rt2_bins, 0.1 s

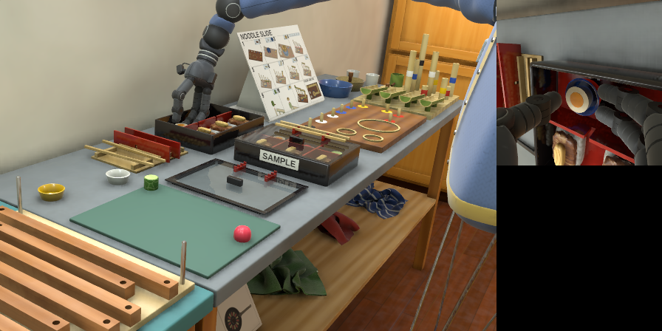R 896 -362 49, 11 51 -85, -18 -84 -52, 43, tips 0 -33 177, 15 32 178, -15 32 178. Camera 197 1079 520, 30 -89 -35, -93 -35 8

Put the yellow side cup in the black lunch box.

0 129 133 128 131 128 128 184 128 128 128 128 128 128 128 128 128
